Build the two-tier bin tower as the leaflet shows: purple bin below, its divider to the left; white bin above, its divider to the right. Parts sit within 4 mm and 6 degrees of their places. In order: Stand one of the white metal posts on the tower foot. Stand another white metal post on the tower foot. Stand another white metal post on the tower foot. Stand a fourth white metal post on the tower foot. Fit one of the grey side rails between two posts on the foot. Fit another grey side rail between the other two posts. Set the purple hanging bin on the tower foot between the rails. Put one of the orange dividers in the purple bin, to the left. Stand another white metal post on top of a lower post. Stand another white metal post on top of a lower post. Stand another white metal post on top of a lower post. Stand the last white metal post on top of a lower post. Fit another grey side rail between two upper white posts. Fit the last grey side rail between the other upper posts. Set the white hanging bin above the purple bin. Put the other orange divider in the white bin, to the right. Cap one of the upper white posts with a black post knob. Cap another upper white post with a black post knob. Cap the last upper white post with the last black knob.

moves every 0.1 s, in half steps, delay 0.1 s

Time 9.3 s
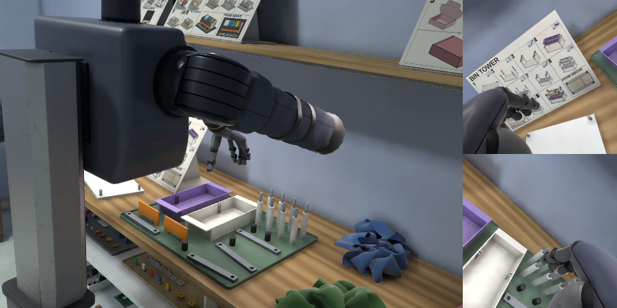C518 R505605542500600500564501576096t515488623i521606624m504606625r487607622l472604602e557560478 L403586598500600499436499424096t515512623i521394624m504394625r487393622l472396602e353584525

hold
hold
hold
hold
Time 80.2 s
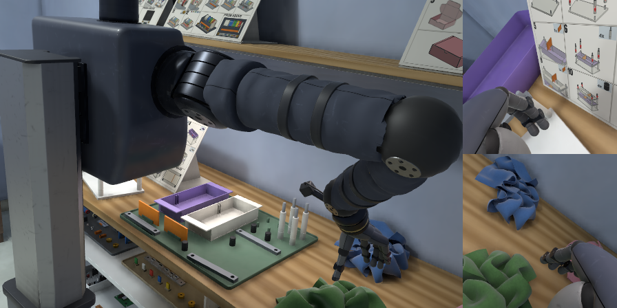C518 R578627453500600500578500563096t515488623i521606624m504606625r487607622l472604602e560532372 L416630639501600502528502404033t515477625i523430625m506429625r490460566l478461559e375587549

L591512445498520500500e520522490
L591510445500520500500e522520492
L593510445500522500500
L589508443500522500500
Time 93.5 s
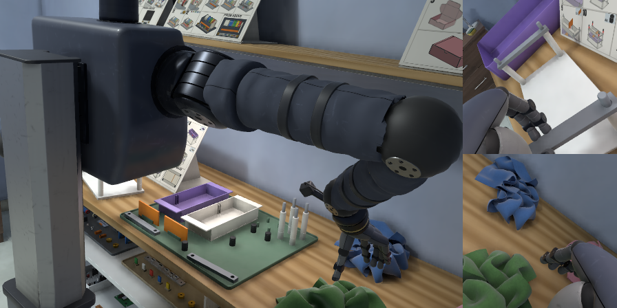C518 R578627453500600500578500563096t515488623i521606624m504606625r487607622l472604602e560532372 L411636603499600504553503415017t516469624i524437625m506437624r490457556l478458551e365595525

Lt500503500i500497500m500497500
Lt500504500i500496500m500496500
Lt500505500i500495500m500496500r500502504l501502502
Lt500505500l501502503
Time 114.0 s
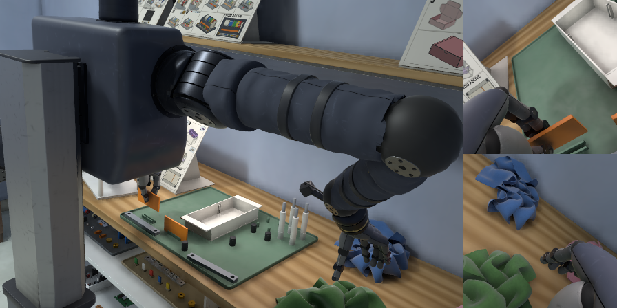C518 R578627453500600500578500563096t515488623i521606624m504606625r487607622l472604602e560532372 L448639562500600500441500419000t515461625i524447626m506446625r491460559l479460553e366602498

L468418544500466500500
L457440562500466502500r499499499l500499499
L447460577498466502500
L443476585498466500500
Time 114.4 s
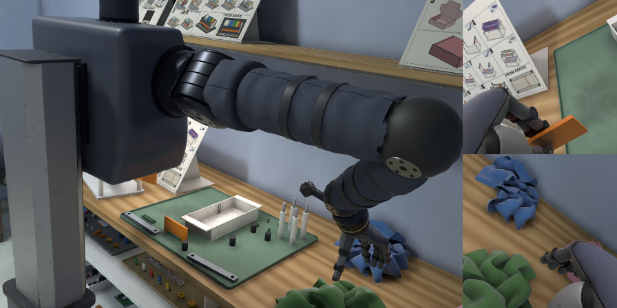C518 R578627453500600500578500563096t515488623i521606624m504606625r487607622l472604602e560532372 L439625574500600500464500407000t515461625i524447626m506446625r490458557l479459552e370604504

L441486585500468500500t502485494r500499499l500499499
L441490585502468500500
L441490585502466502500
L441490585500466502500
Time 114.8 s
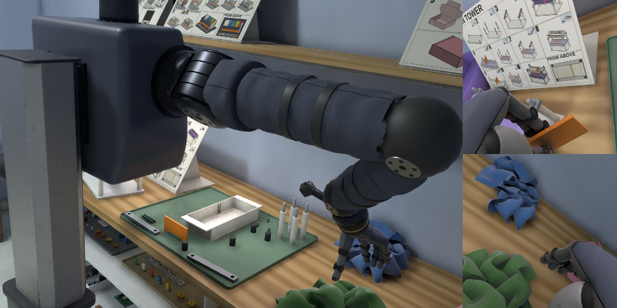C518 R578627453500600500578500563096t515488623i521606624m504606625r487607622l472604602e560532372 L426622593500600500488500401000t515461624i524447626m506446625r490458556l478458551e373604512

L441490587500466500500
L441492587500466500500
L443490585502468502500
L441490585502468502500
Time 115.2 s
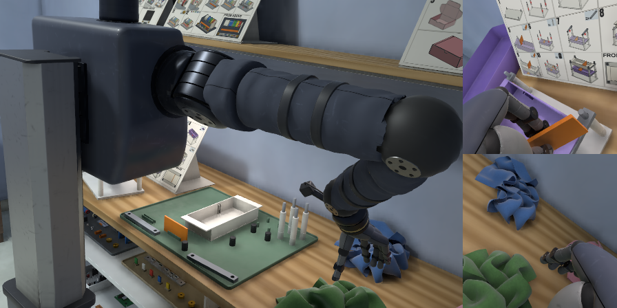C518 R578627453500600500578500563096t515488623i521606624m504606625r487607622l472604602e560532372 L413621611500600500513500401000t515461624i524447626m506446625r490458556l478458551e377603524

L441490585502466500500e513482560
L441490585500466500500
L443494583500466502500
L445506579502468502500
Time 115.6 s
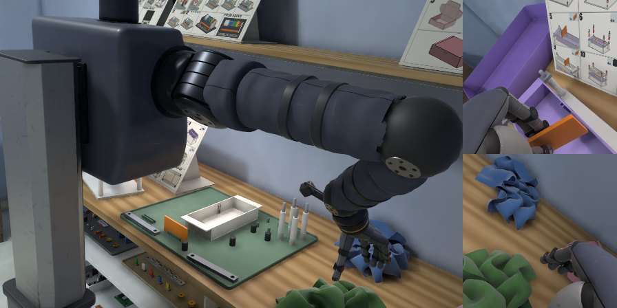C518 R578627453500600500578500563096t515488623i521606624m504606625r487607622l472604602e560532372 L400619630501600499538499407000t515461624i524447626m506446625r490458556l478458551e381599537

L455522566502472502500
L474540538502478502500
L490542516502486502500
L498526502502494500500
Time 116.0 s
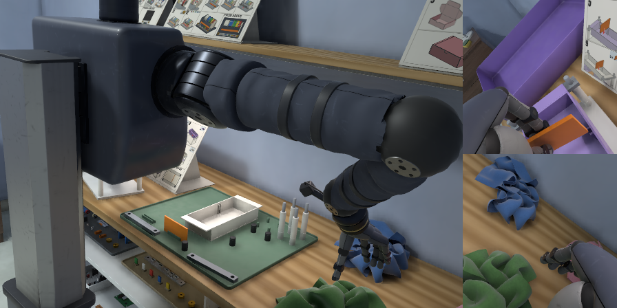C518 R578627453500600500578500563096t515488623i521606624m504606625r487607622l472604602e560532372 L394626639500600499553500415000t515461624i524447626m506446625r490458556l478458551e385597543

hold
Lt503485495r500499500
L502500500
L500500502496498500500
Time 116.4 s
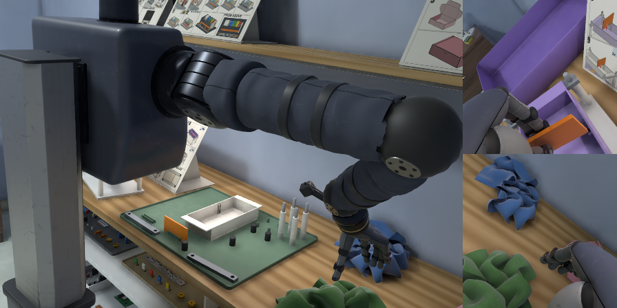C518 R578627453500600500578500563096t515488623i521606624m504606625r487607622l472604602e560532372 L394627639500600500553500415000t515462624i524447626m506446625r490457556l478458551e385598542

L498502504488496496500
L496502508480494492500
L494504508476494490500
L496504506480494492500
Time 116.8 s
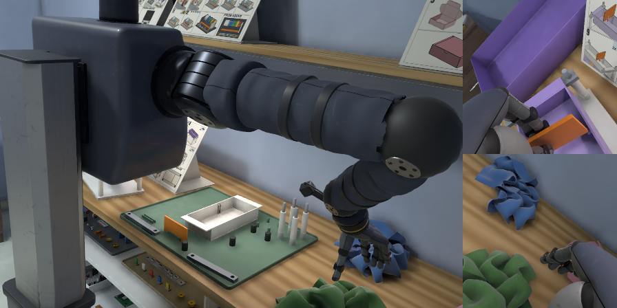C518 R578627453500600500578500563096t515488623i521606624m504606625r487607622l472604602e560532372 L393627640505599487556486418000t515462624i524447626m506446625r490457556l478458551e388594549

L498508502488498496500
L500510502
L502506502
L506502502502498500500
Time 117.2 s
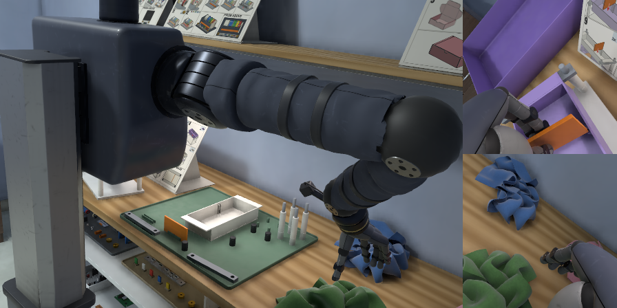C518 R578627453500600500578500563096t515488623i521606624m504606625r487607622l472604602e560532372 L393629641507598482557481420000t515462624i524447626m506446625r490457556l478458551e389593551

L504504502504498494500
L498508498506498492500
L496510496504498494500
L496508498
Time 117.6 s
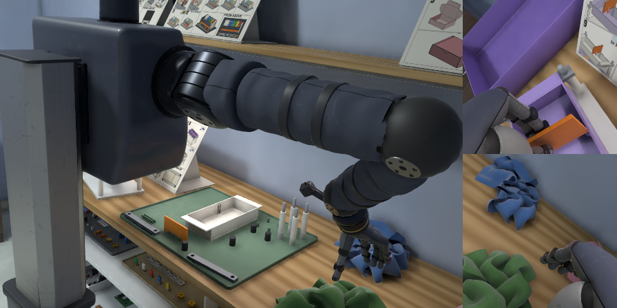C518 R578627453500600500578500563096t515488623i521606624m504606625r487607622l472604602e560532372 L393630641512598485557481420000t515462624i524447626m506446625r490457556l478458551e389594550

hold
L498504500
L496504504
L496504504502500502500
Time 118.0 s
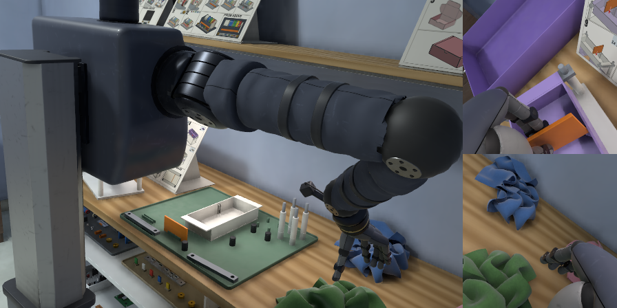C518 R579627453500600500578500563096t515488623i521606624m504606625r487607622l472604602e560532372 L393631641512598485557481420000t516461624i524447626m506446625r490457556l478458551e389594550

L500504500512500508500
L504504492522500514500
L506504488526500516500
L506504488522500514500
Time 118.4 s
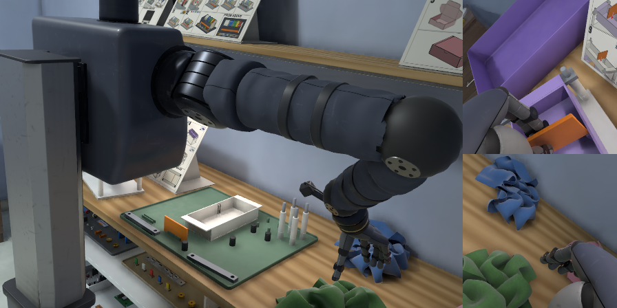C518 R578627453500600500578500563096t515488623i521606624m504606625r487607622l472604602e560532372 L393631640504600498558497419000t515461624i524447626m506446625r490457556l478458551e388598543

L504502494514500508500
hold
hold
hold
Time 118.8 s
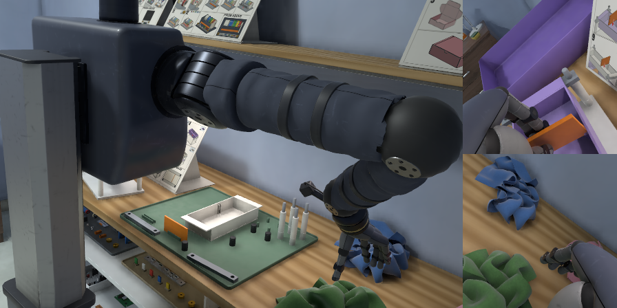C518 R578627453500600500578500563096t515488623i521606624m504606625r487607622l472604602e560532372 L394632640500600505558504419000t515462624i524447626m506446625r490457556l478458551e387600540

hold
L500504498502500502500
L500508498504500502500
L500512498504500502500
L500510498
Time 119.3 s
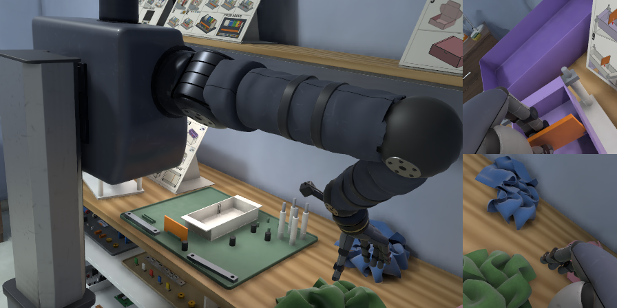C518 R578627453500600500578500563096t515488623i521606624m504606625r487607622l472604602e560532372 L394633640499600506558506419000t515462624i524447626m506446625r490457556l478458551e387601539

L500512498
L500512498
L500512498
L498512500
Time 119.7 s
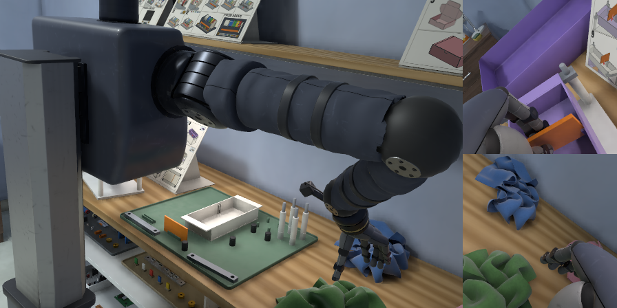C518 R578627453500600500578500563096t515488623i521606624m504606625r487607622l472604602e560532372 L394636639499600507558506419000t515462624i524447626m506446625r490457556l478458551e388601538

L498512500
L500510500
L500510500
L500510500
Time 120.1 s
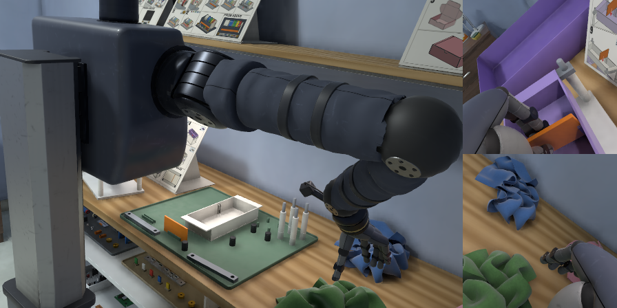C518 R578627453500600500578500563096t515488623i521606624m504606625r487607622l472604602e560532372 L393638639499600507558506419000t516462624i524447626m506446625r490457556l478458551e388602538

hold
hold
Lt502489497i498507498m500505498
Lt501497499i499502499m500501499
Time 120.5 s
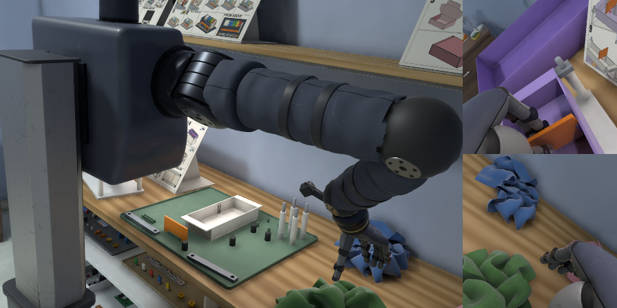C518 R579627453500600500578500563096t515488623i521606624m504606625r487607622l472604602e560532372 L393639639499600507558507419000t516462625i524447626m506446625r490457556l478458551e388602538

Lt500501500i500499500m500499500
Lt500502500i500497500m500498500
Lt500503500i500496500m500497500
Lt500504500i500495500m500495500
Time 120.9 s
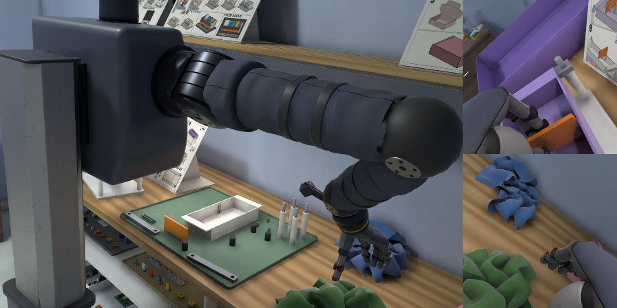C518 R578627453500600500578500563096t515488623i521606624m504606625r487607622l472604602e560532372 L393639639499600507558506419005t515464625i524444626m507444625r490457556l478458551e388602538

Lt500507500i500490500m500492500r500500503l500501501
Li500493499r500502506l501502505
Lr500501504l500502504
Lr500502506l501501506
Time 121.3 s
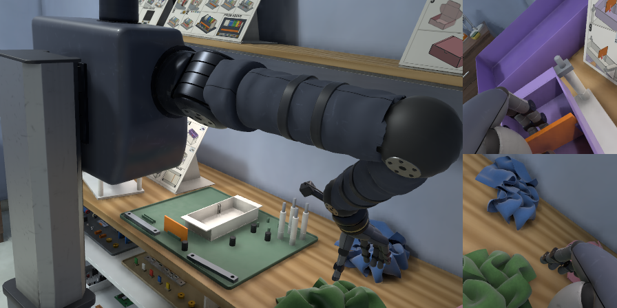C518 R578627453500600500578500563096t515488623i521606624m504606625r487607622l472604602e560532372 L393639639499600507558506419020t515471625i524436625m507436625r490458561l479460555e388602538

Lr500502504l500501504
L500498500l500501504
L500492500r500500502l500500502
L500466500e490492508
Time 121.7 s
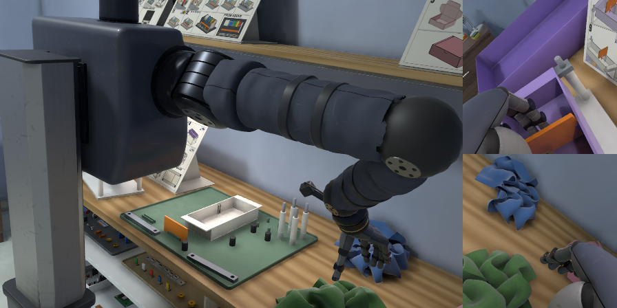C518 R578627453500600500578500563096t515488623i521606624m504606625r487607622l472604602e560532372 L393639639499600507558506419020t515471625i524436625m507436625r490460565l478461559e388602538

L504442498500502500500e486488510
L524432488500512500500e486492504
L548438476498524500500
L574464463498532500500
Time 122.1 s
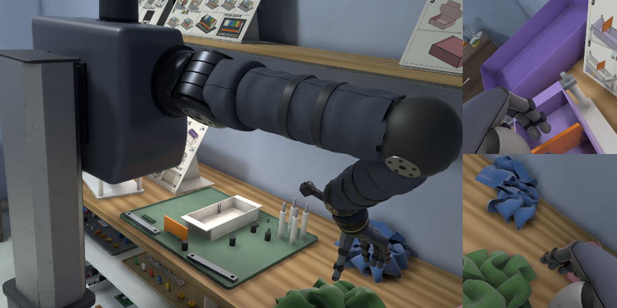C518 R578627453500600500578500563096t515488623i521606624m504606625r487607622l472604602e560532372 L399625637499600507550506414021t515471625i524436625m507436625r490460566l479461560e385600538

L590488455498534500500
L596500451498534500500
L596500451498534500500
L596500453498534498500
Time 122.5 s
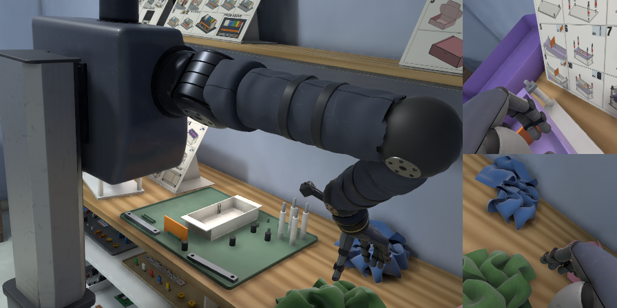C518 R578627453500600500578500563096t515488623i521606624m504606625r487607622l472604602e560532372 L419624626500600506527506404021t515471625i524436625m507436625r490460566l479461560e387603534

L596500453498532498500e510508490
L596500451498532500500
L596500451498534500500
L596500453498534500500
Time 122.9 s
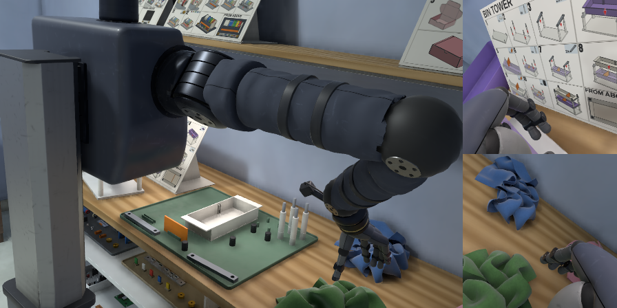C518 R578627453500600500578500563096t515488623i521606624m504606625r487607622l472604602e560532372 L440624616501600505502505400021t515471625i524436625m507436625r490460566l479461560e390605532

L596500453498534500500
L596498453500534498500
L596498453500534498500
L596498453498534500500
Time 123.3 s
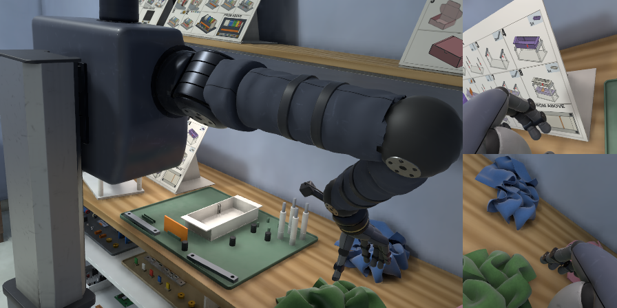C518 R578627453500600500578500563096t515488623i521606624m504606625r487607622l472604602e560532372 L461624606502600504477504403021t515471625i524436625m507436625r490460566l479461560e396607532

L596500453498534500500
L596500451498534500500
L596500451498534500500
L596500453500534500500
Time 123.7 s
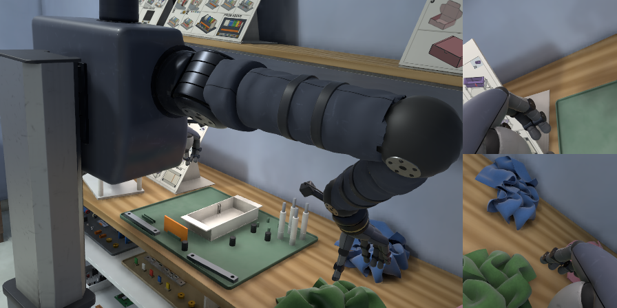C518 R578627453500600500578500563096t515488623i521606624m504606625r487607622l472604602e560532372 L482624595502600502453503412021t515471625i524436625m507436625r490460566l479461560e405607534

L596500453500532500500
L596498451500532500500
L596498451498534500500
L596498453498534500500
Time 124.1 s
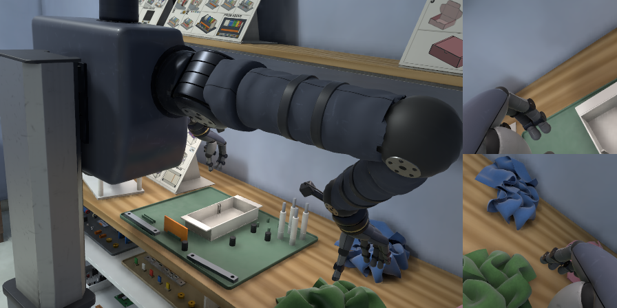C518 R578627453500600500578500563096t515488623i521606624m504606625r487607622l472604602e560532372 L503623584502600501432502427021t515471625i524436625m507436625r490460566l479461560e417606536

L596498453500534500500e554484519
L596498451500534500500e546474534
L596498451500534500500e546464544
L596498453500532500500e548454550
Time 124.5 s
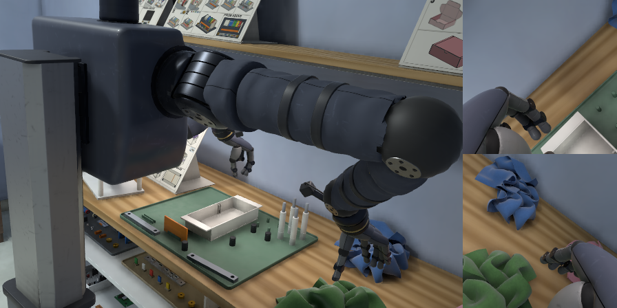C518 R578627453500600500578500563096t515488623i521606624m504606625r487607622l472604602e560532372 L524623574501600501416501446021t515471625i524436625m507436625r490460566l479461560e429600543

L594500453498532500500e556456537
L594500453498534500500e568464513
L596500453498534498500e576468495
L598498451500532498500
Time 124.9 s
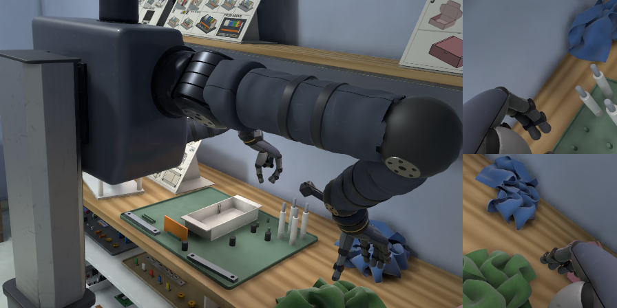C518 R579627453500600500578500563096t515488623i521606624m504606625r487607622l472604602e560532372 L545623564500600500405500469021t515471625i524436625m507436625r490460566l479461560e444592547

L592502453500532500500
L572514463500526500500e562464487
L548524476500518498500e538470498
L522518490500510498500e516484502
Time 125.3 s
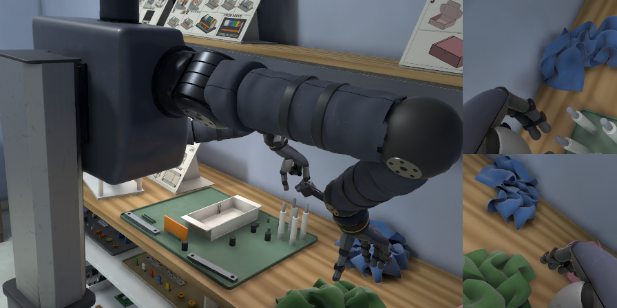C518 R579627453500600500578500563096t515488623i521606624m504606625r487607622l472604602e560532372 L561626555499600500401499488021t515471625i524436625m507436625r490460566l479461560e458584544

hold
hold
hold
L500522500t500505499i499495500m500495500e498500504
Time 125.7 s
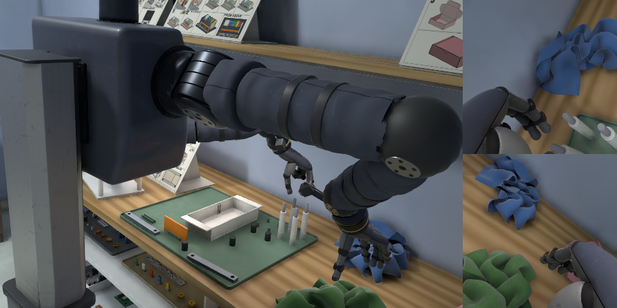C518 R578627453500600500578500563096t515488623i521606624m504606625r487607622l472604602e560532372 L561627555500600500401500490021t515471625i524436625m507436625r490460566l479461560e458583545

L500544500e496498504
L498556502t500504500e498504498
L496560502e500504496
L498562498e504498500
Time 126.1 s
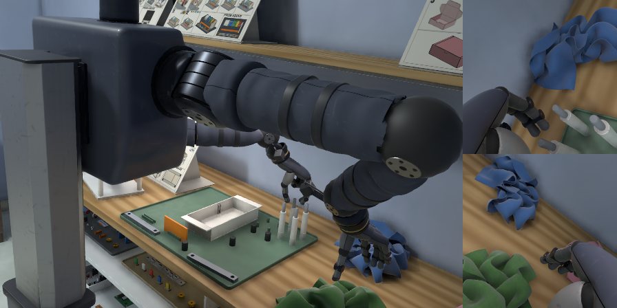C518 R579627453500600500578500563096t515488623i521606624m504606625r487607622l472604602e560532372 L561638555500600500401500490030t515476624i523431625m507431625r490460566l479461560e458584545

L500556500e508490502
L500546500e508490500
L500536500e508492500
L500518500e504496500
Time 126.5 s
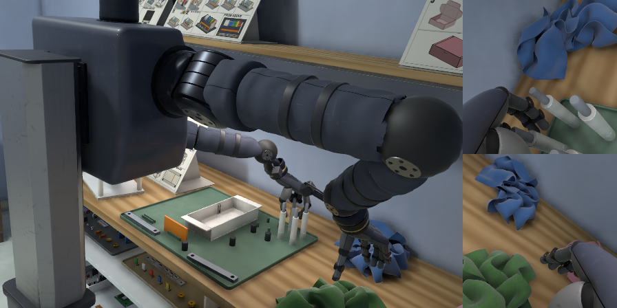C518 R579627453500600500578500563096t515488623i521606624m504606625r487607622l472604602e560532372 L561649555500600500401500490030t515476625i523431625m507431625r490460566l479461560e460582545

Le500498500
L498500500
hold
hold
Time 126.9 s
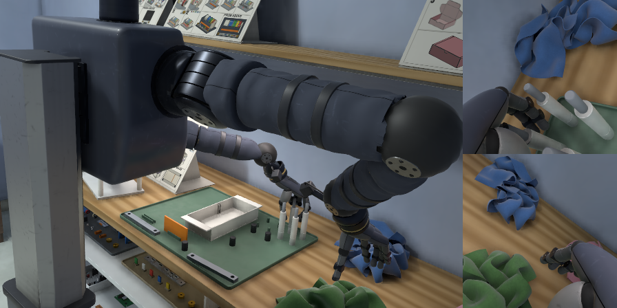C518 R579627453500600500578500563096t515488623i521606624m504606625r487607622l472604602e560532372 L561649555500600500401500490030t515476625i523431625m507431625r490460566l479461560e460581545

hold
Lt500490500i500507500m500508500
Lt500488500i500511500m500512500
Lt500494500i500510500
Lt500495500i500505500
Lt500494498i500501500m499502499
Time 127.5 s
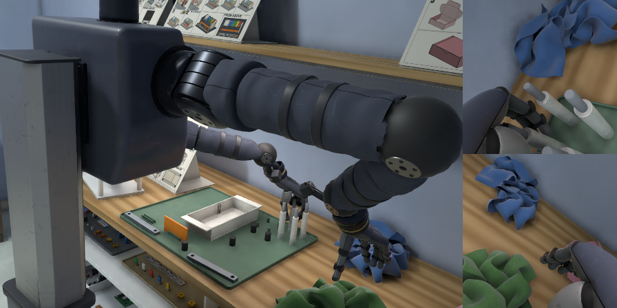C518 R578627453500600500578500563096t515488623i521606624m504606625r487607622l472604602e560532372 L561649555500600500401500490013t515468625i523440625m507440626r490460566l479461560e460581545

Lt501483494i499504498m499505497r500500498l500500498
Lt502477491i499508497m499509495r500500497l501500497
Lt502483494i499508497
Li499509497m500511496r500500497l501499497
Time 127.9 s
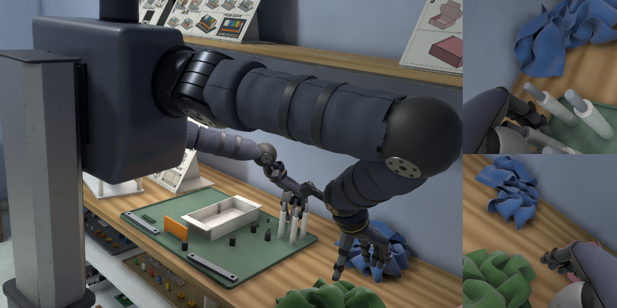C518 R579627453500600500578500563096t515488623i521606624m504606625r487607622l472604602e560532372 L561649555500600500401500490010t516464624i524440625m506440625r490460564l479461557e460581545

Lt501484495r500500497
L500482500i498508497l500500498
L500454500500498500500t500484495m499509496r500500497l500500498
L484438512500492500500t500485495i498506498l500500498
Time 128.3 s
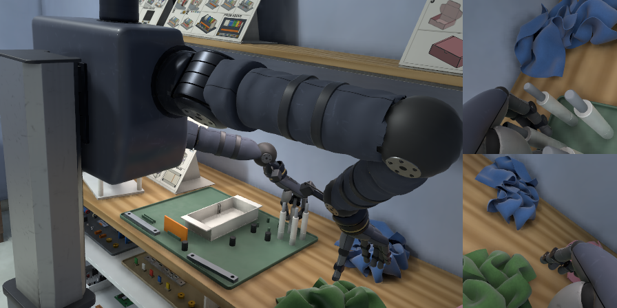C518 R579627453500600500578500563096t515488623i521606624m504606625r487607622l472604602e560532372 L561647555500600500401500490010t516465624i524441625m507440626r490460561l479460555e459581547

L454442530500484500500t500487495i499505498m499508496r500499497l500499498
L428458547500478500500t501488496m500507497l500499498
L415474557500476498500
L409484561498474500500t501487496r499499498l500499499e410508541
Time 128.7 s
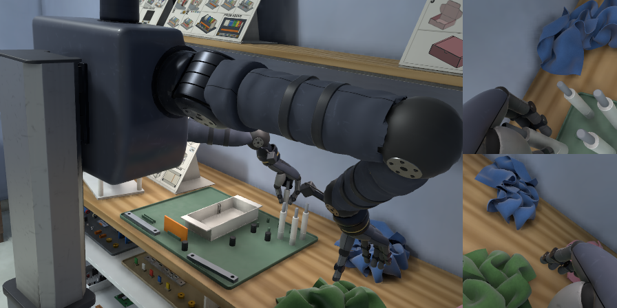C518 R579627453500600500578500563096t515488623i521606624m504606625r487607622l472604602e560532372 L550636562501600501403501477010t515465624i524441625m506440626r491459558l479459552e444583556

L407488561498474500500t500486495i499506498m500508496l500499499e412504537
L411488561500476500500r499499499e414502529
L409488559500476500500r500498499e416500523
L409486559500474500500t500485495e418494519
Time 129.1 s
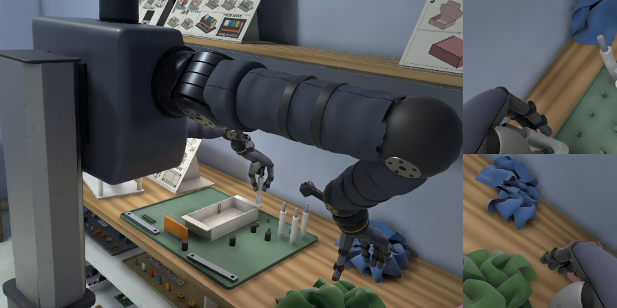C518 R579627453500600500578500563096t515488623i521606624m504606625r487607622l472604602e560532372 L530633576502600501409502459010t515465624i524441625m506440625r490458556l478458551e424583563

L409488561500474500500m499509496r500499500
L409488561500476500500t501484495i498507498
L409488559500476500500
L409488559500476500500
